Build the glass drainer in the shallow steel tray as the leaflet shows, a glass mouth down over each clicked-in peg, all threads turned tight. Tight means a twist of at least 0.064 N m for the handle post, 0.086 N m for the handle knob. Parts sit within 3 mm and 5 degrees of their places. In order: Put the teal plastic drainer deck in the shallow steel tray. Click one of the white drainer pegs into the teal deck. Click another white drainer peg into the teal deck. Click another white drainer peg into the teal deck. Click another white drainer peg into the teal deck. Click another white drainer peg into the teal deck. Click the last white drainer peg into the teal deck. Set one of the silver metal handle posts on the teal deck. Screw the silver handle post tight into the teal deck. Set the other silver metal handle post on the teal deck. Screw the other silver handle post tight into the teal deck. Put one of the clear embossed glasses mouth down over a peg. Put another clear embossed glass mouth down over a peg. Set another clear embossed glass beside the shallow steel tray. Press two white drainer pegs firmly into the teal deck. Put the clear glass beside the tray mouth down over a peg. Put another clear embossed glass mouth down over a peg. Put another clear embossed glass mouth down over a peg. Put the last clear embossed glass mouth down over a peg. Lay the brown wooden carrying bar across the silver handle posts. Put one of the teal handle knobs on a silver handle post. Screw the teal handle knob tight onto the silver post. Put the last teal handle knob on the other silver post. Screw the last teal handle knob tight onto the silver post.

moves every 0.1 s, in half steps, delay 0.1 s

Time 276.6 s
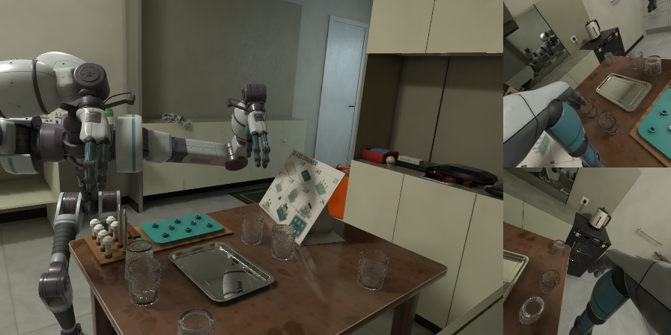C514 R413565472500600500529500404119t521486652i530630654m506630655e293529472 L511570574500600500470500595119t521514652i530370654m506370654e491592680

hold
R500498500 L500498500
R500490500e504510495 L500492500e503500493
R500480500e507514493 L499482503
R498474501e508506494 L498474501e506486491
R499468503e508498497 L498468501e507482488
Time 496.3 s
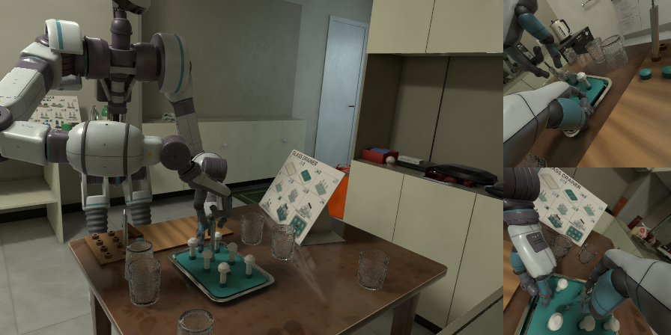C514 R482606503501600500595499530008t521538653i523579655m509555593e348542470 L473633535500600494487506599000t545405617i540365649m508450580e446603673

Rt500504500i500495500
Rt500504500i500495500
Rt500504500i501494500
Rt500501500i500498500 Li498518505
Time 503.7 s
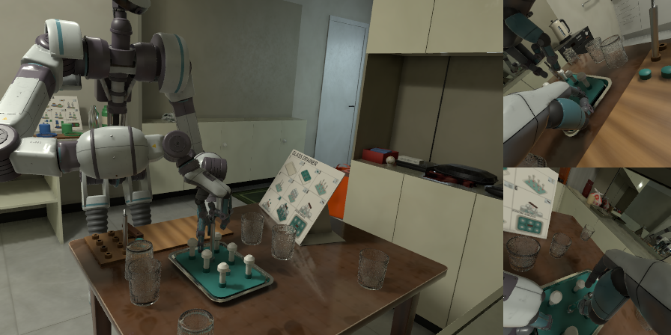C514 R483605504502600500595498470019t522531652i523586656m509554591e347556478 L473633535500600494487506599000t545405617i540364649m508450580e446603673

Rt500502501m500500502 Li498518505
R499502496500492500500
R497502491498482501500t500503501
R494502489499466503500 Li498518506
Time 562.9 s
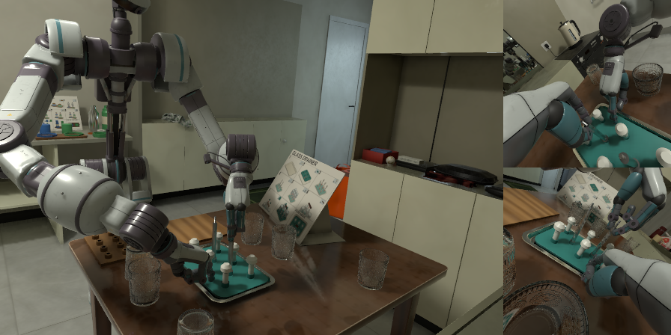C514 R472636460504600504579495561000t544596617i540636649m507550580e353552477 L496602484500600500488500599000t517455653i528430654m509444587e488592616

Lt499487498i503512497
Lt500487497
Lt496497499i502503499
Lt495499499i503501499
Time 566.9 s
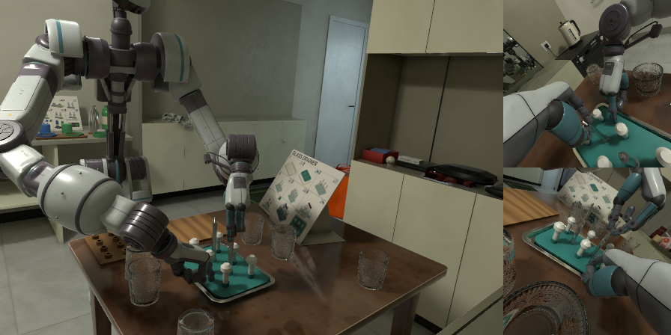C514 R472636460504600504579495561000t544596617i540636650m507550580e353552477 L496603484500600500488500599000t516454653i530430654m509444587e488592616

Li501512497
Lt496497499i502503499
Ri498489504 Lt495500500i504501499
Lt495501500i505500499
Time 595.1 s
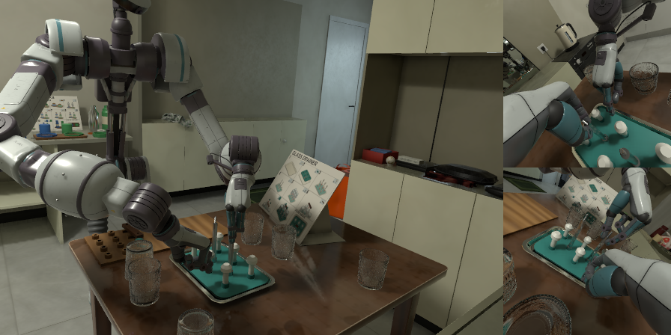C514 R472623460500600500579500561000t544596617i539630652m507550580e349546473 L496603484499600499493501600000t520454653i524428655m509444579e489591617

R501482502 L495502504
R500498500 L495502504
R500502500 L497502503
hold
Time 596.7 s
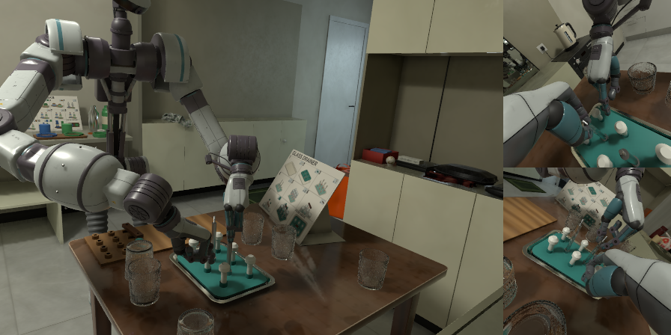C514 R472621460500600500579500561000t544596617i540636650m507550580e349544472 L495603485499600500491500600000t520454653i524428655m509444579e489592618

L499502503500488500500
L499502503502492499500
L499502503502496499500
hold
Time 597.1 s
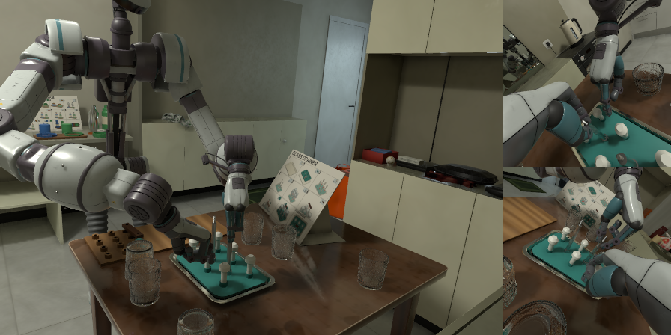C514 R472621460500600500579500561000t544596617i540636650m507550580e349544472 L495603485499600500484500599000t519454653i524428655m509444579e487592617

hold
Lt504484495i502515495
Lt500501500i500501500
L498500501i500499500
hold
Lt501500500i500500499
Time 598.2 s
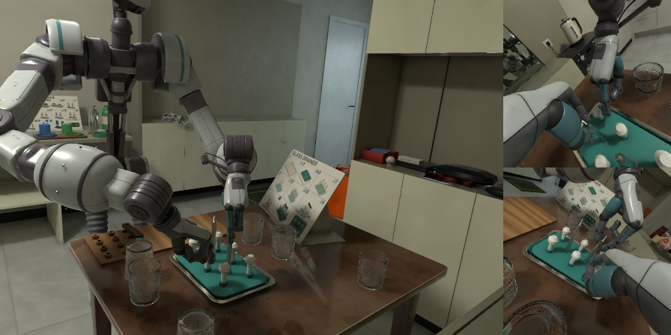C514 R472621460500600500579500561000t544596617i540636650m507550580e349544472 L495603485499600500484500599013t520465653i523418655m509444583e487593617

Lt501501500i500501500m500502508
Li500502500m500499505
Lm500498505
Lm500500503
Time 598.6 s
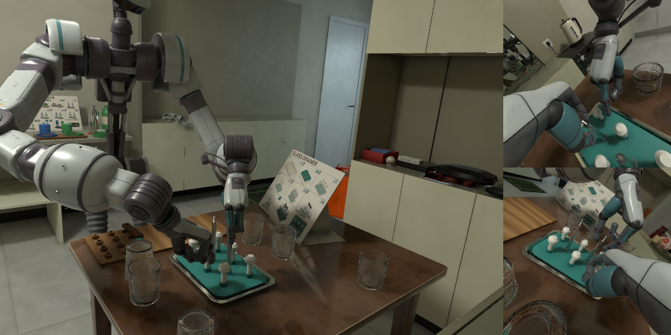C514 R472621460500600500579500561000t544596617i540636650m507550580e349544472 L495603485499600500484500599014t521466653i523418655m509445590e487593617

Lm499500502
L500498500
R500488500 L503486501m500500501
R500462500 L503464501
R499446498 L513452506
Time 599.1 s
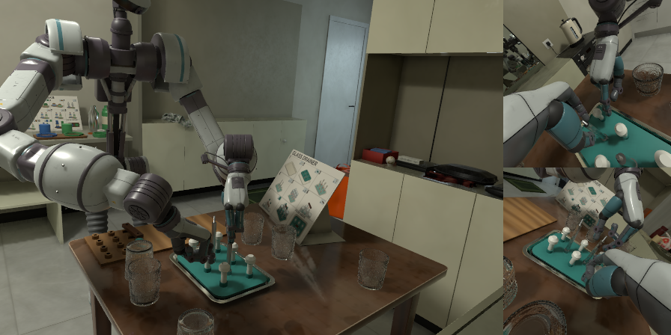C514 R472619460500600500579500561000t544596617i540636650m507550580e348543471 L495601485499600500484500599013t521466653i523418655m508446593e488592616

R498448501 L528454518
R499468503 L547470530
L563486541
R502498499 L564498543
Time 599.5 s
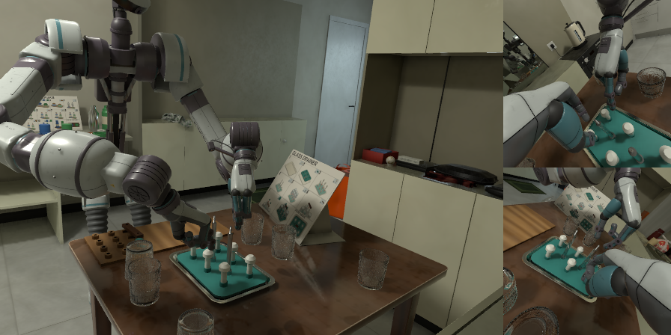C514 R472610460500600500579500561000t544596617i540636650m507550580e347540470 L503593490500600500484500599013t521466653i523418655m509446593e494588620

L552500533
L530498519
hold
L500502500500500500500
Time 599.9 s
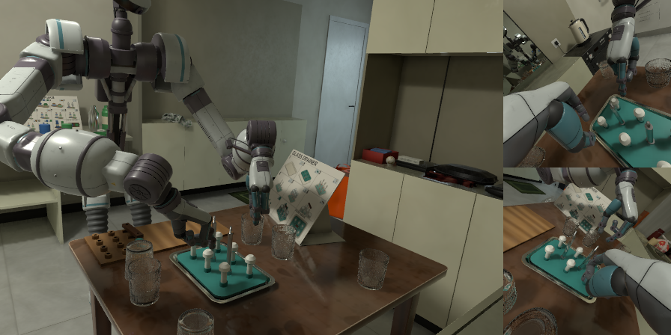C514 R472610460500600500579500561000t544596617i540636650m507550580e347540470 L512593496499600500484500599013t521466653i523418655m509446593e497587625

hold
hold
hold
hold
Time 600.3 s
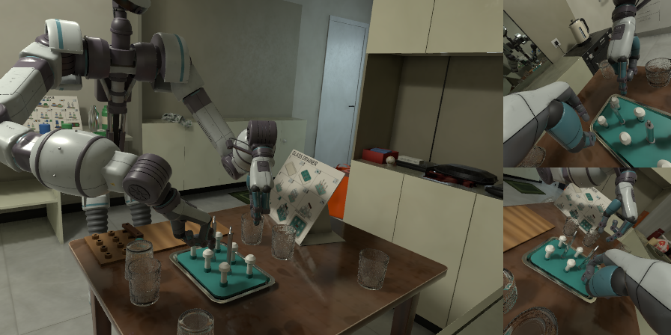C514 R472610460500600500579500561000t544596617i540636650m507550580e347540470 L512593496499600500484500599013t521466653i523418655m509446593e497587625

R500498500 L499498503
hold
hold
L500500500
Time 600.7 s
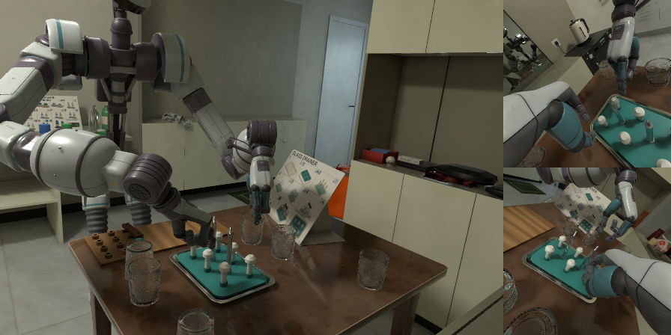C514 R472610460500600500579500561000t544596617i540636650m507550580e347540470 L512593496499600500484500599013t521466653i523418655m509446593e497587625

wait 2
Rt500492510i499499501m500499505
Rt496466529i497497502m500501529
Rt489432537i495495503m500532563
Rt484414527i495495503m501571566
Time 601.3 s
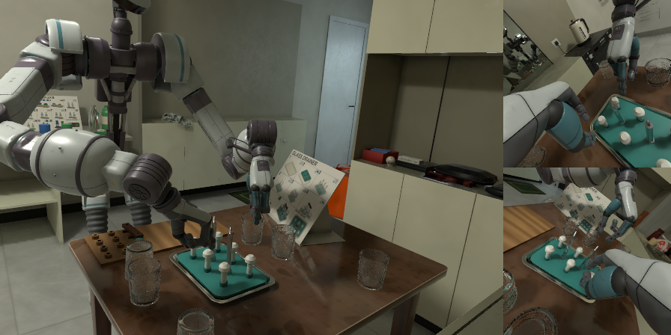C514 R472610460500600500579500561007t541565645i537633652m507552613e347540470 L512593496499600500484500599013t521466653i523418655m509446593e497587625

Rt483428509i496496502m502569542
Rt487453497i498498501m502545511
Rt492477495m501522500
Rm500512499
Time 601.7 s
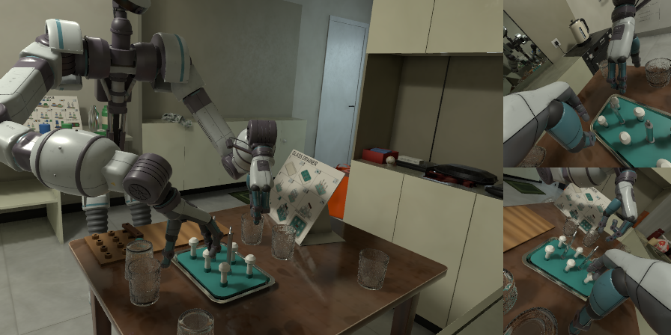C514 R472610460500600500579500561116t523490653i534630654m509623655e347540470 L512593496499600500484500599013t521466653i523418655m509446593e497587625

R500498500t499501500i500496501m500498499
R498480501t500506501i500493501m500496500e495486493
R494462500t500505501i500494501m500495500e488476489
R484460497500508500500t500505500i500495500m500496500
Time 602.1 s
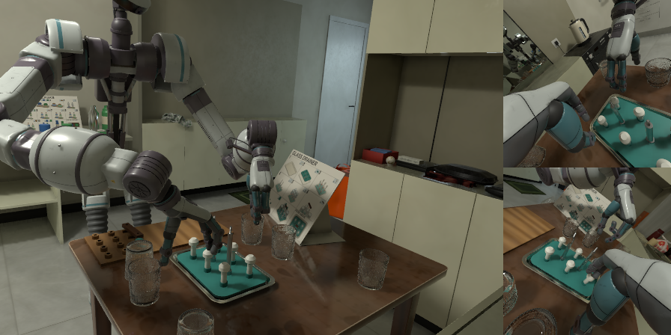C514 R471605460500600500579500561110t522493653i534623655m509623655e346537468 L512593496499600500484500599013t521466653i523418655m509446593e497587625

R473474497502520499500t500501500i500499500m500499500
R460486495502534499500t500508501i500497500m500496500
R448490491500544500500t500501500i500500499m500499500
R437494490500550500500t500502500i500499500
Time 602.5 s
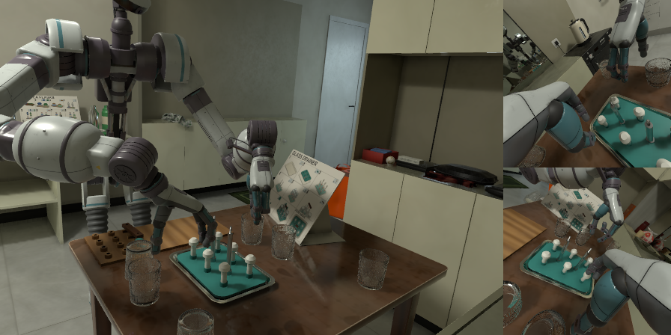C514 R463601459500600500591500541101t522498654i534620655m509620654e332535467 L512593496499600500484500599013t521466653i523418655m509446593e497587625

R435494491500550500500t500511501i500494501m500494500e403482501
R435492491499550498500t500499499i500499500m500499500e408480503
R437492490499550498500 L500500500
R446500492502544499500m500503500
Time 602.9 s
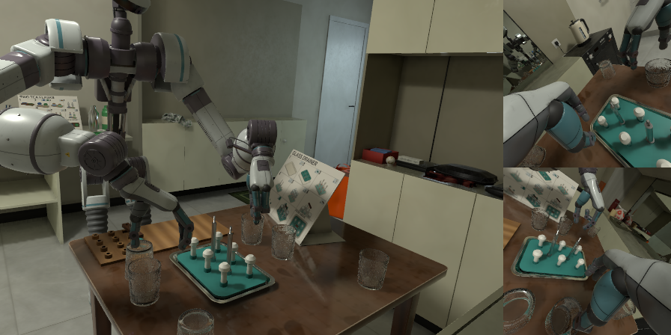C514 R449600457500600499600500504098t522499653i534619655m509618654e312532468 L512593496499600500484500599013t521466653i523418655m509446593e497587625

R459504493502536499500t500497500
R475518496500520500500
R487530498
R496524499
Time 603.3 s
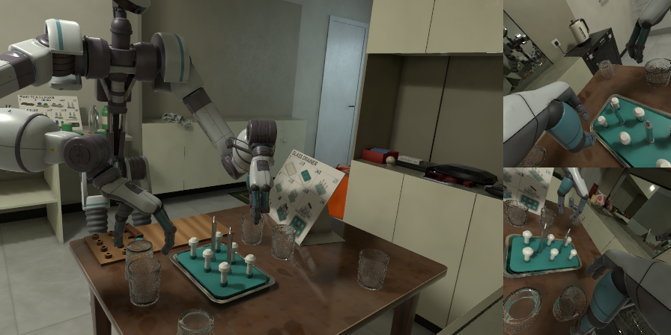C514 R443603456500600500599500487103t522496653i534620654m509619654e305533470 L512593496499600500484500599013t521466653i523418655m509446593e497587625

R498510501500500500500
R500500500
hold
R500502500
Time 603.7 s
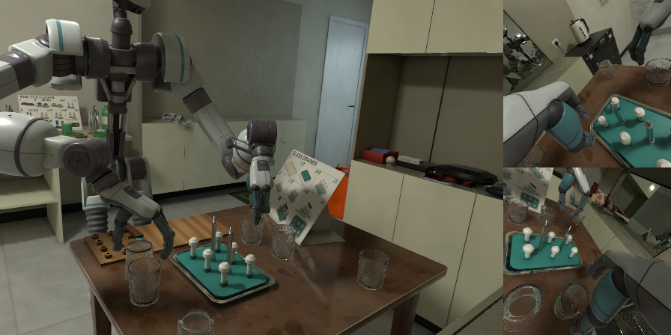C514 R443604456501600500599499487102t522496653i534620654m509619654e305534471 L512593496499600500484500599013t521466653i523418655m509446593e497587625

R503516503
R505534507
R507548508501500502500e512516504
R506550506e514516504
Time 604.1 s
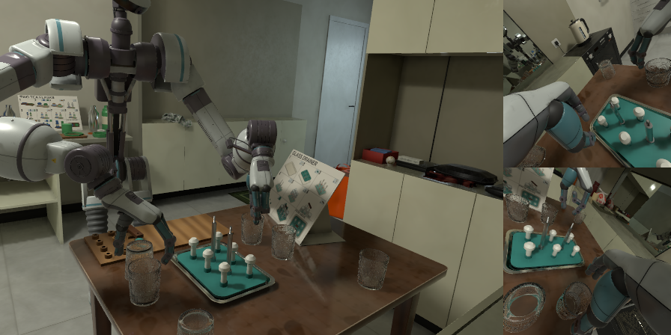C514 R444611457500600500599500487102t522496653i534620654m509619654e307536471 L512593496499600500484500599013t521466653i523418655m509446593e497587625

R506546504
R501544504
R500534500
R500530500
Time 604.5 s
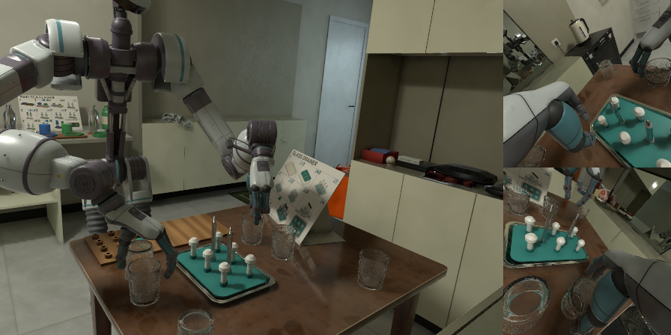C514 R444620458500600500599500487103t522496653i534620654m509619654e309540472 L512593496499600500484500599013t521466653i523418655m509446593e497587625

R498520501
hold
hold
R502500499t500501500i500498500m500498500
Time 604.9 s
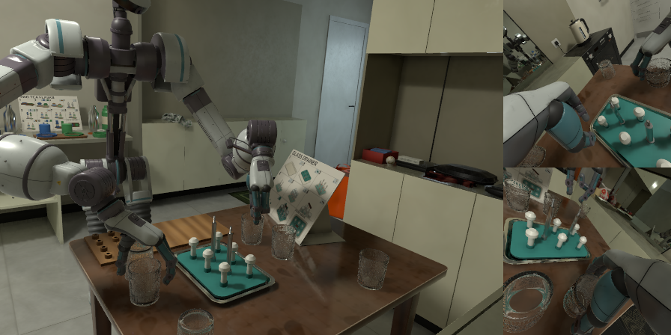C514 R444622458500600500599500487103t522496653i534620654m509619654e309541473 L512593496499600500484500599013t521466653i523418655m509446593e497587625

Rt500505500i500494500m500495500
Rt500508500i500491500m500492500
Rt500510500i500490500m500490500
Rt500510500i500489500m500489500
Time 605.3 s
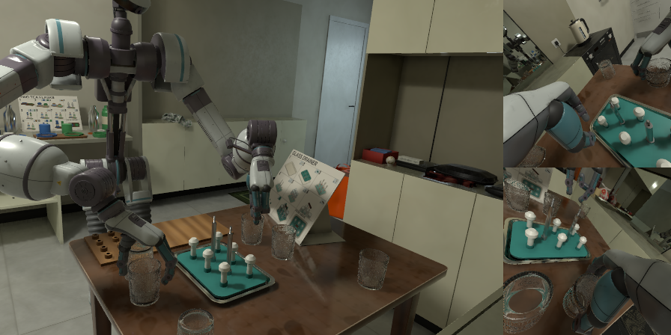C514 R444622457500600500599500487086t522504653i534610654m509611654e309541473 L512593496499600500484500599013t521466653i523418655m509446593e497587625

Rt500511500i500489500m500489500
Rt499510500i500494500m500495500
Rt500497500i500499500m500499500
Rt500506500i500496500m500497499
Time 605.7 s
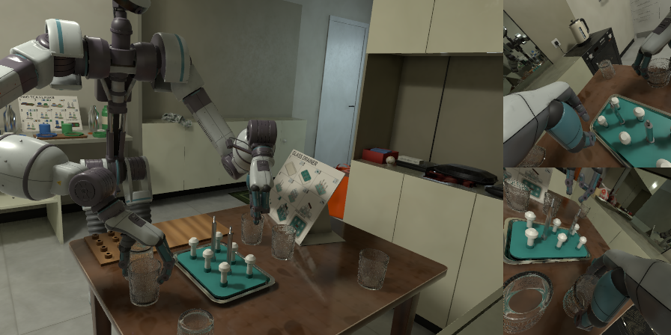C514 R444622458500600500599500487073t521510653i534603654m509604655e309541473 L512593496499600500484500599013t521466653i523418655m509446593e497587625

Rt501515499i499492500m500492499
Rt501525498i499488499m500489498
hold
Rt501525497i499486499m500487498
hold
Rt502525497
Ri499487499
Lt500504501i500494501m499500503
Lt500517503i501481503m499496522
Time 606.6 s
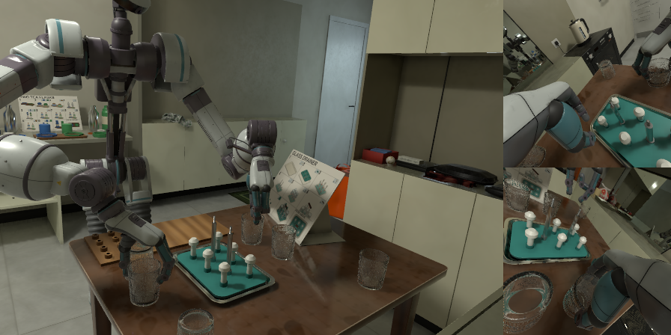C514 R444622457500600500599500487070t522511653i534601655m509602654e309541473 L512593496499600500484500599013t521466653i523418655m509446593e497587625

Lt500532502i504466502m498471549
Lt501536499i508463499m499444555
Lt500532496i509475497m501431536
Li507485496m503458512
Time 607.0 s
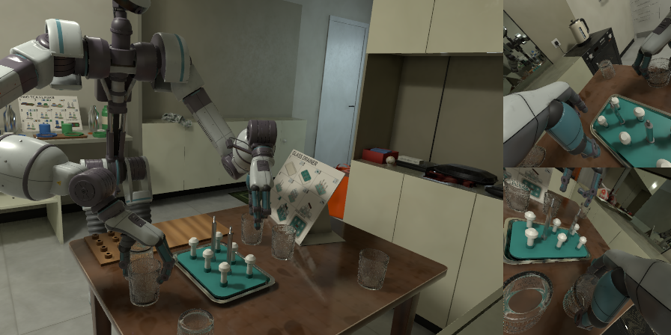C514 R444622457500600500599500487070t522512653i534601655m509602654e309541473 L512593496499600500484500599086t521500655i529380656m506407650e497587625

Lm502475501
Li501496499
Lt500496501i500501501m500501500
R498482501 L499496504496498506500t500492501i500508501m500509499
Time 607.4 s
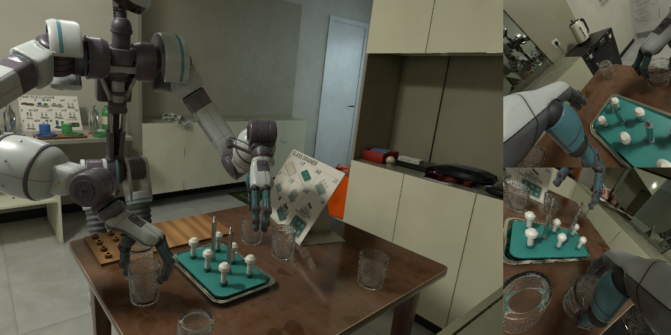C514 R444622457500600500599500487070t522512653i534601655m509602654e309541473 L512593496499600500484500599119t521513652i534370653m509371655e497587625

R499458503 L498492511493496515500t500489501i500512501m500511499
R505430509 L498484518490494527500t500489500i500512500m500505500
R512414523e499466485 L496480525486492537500t500495500i500503500m500505500
R514426523511508496500 L495480529484490544500t500497500i500503500m500504500
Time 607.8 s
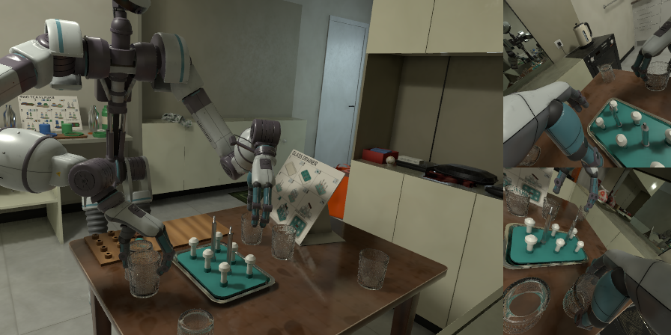C514 R445612459500600500599500487070t522512653i534601655m509602654e308536471 L511590498485599494481503598097t521500653i533384655m509382654e494589629

R512452517530520489500 L497480533483490547500t500496500i500502500
R510472518541526485500 L496480531481490547500t500499500i500499500m500501500e455530522
R512472523543526483500 L494480530481488547500i500501500m500501500
R517468530543526483500 L492480531483488548500t500501500
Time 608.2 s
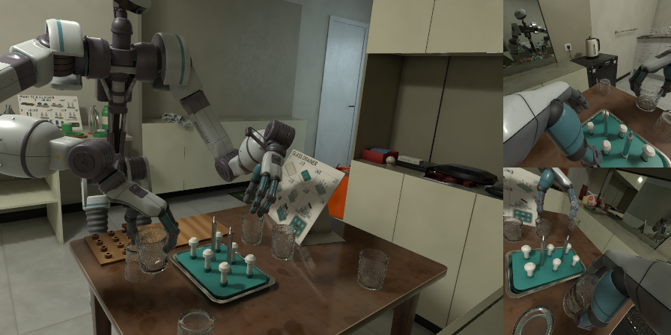C514 R449602464510597521596496472070t522512653i534601655m509602654e305538472 L509585504454586479472508596093t521498653i533384655m509385654e485595634

R519468536543526483500 L492480532483490548500
R520468538543526485500t503525498 L492482532481490549500
R520470538543528485500 L490484531481490549500
R520468538543528483500e484520516 L487484530481490547500
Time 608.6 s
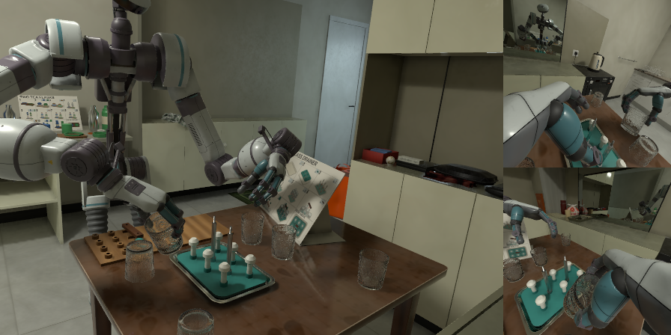C514 R454594473528584546588497453070t522511653i534601655m509602654e302542475 L506580511429561465462508592092t521498653i533386655m509386654e474601638

R518472540543526483500e483522517 L487484530481490547500
R520470539543526483500 L487486530481490549500
R521472541543526483500 L487488528481490549500
R521470541543528483500 L487488524483490547500e443514524
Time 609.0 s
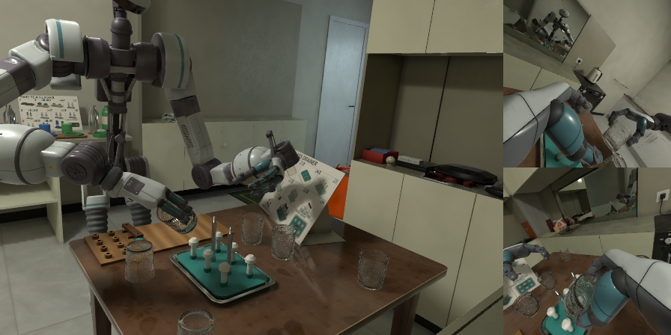C514 R459587482548562562577504436070t522511653i534601655m509602654e298548480 L503575517416528453452505588092t521498653i533386655m509386654e458606639

R520472544543528483500 L490492519484490544500e460508537
R520472546543526483500 L484494510489494529500e479502542
R521474548543526483500 L474494499495498515500e487500530
R522470545543526483500 L476492493
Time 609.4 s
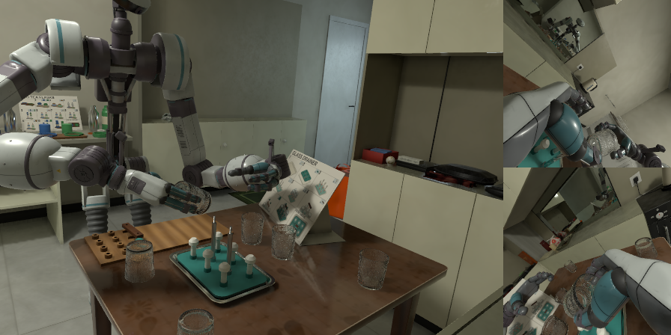C514 R464580492567535565564517425070t522511653i534601655m509602654e297559488 L500571520415501447447500585092t521498653i533386655m509386654e453607647

R520476546543526483500
R518478540537524485500
R516480534529522487500 L500500500
R513484525522516490500
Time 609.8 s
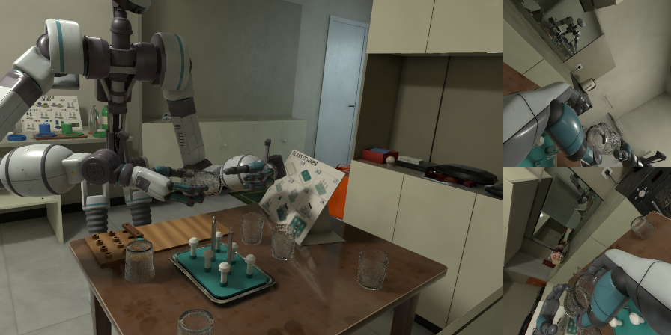C514 R469573500581509558553533421070t522511653i534601655m509602654e299580506 L498571519415500447447500585092t521498653i533386655m509386654e452607647

R508492516514510493500
R505496507507504495500
hold
R500500500502500499500
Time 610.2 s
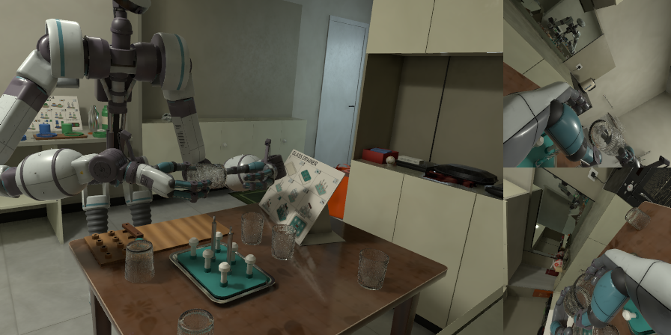C514 R471571503585501553549537421070t522511653i534601655m509602654e301586513 L498571519415500447447500585092t521498653i533386655m509386654e452607647

hold
hold
L488498496497498503500e495500510
L469496492493498511500e485500524
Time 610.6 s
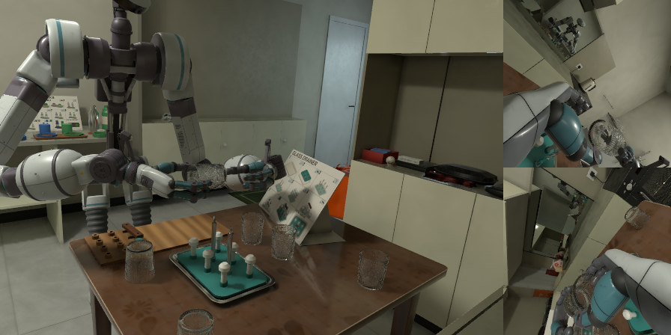C514 R471571503585500553549538422070t522511653i534601655m509602654e301586513 L498571519415499447447500585092t521498653i533386655m509386654e452607648

L457496486493498511500e477504519
L456496477496498508500e484502514
L460496476e501496521
L467494478e506496517
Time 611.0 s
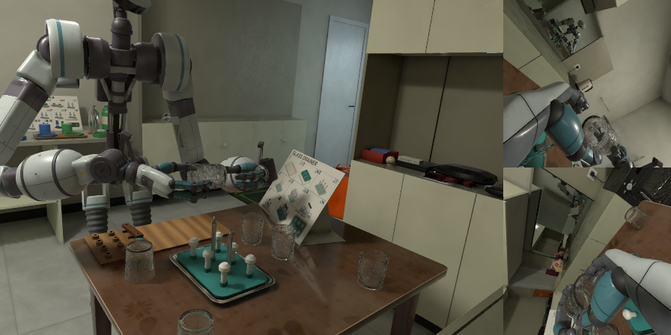C514 R471571503585500553549538422070t522511653i534601655m509602654e301586513 L489569515416492446446499584092t521498653i533386655m509386654e449607652

L478498486e500500506
Le496502501
hold
L500500500t500499500m500501500
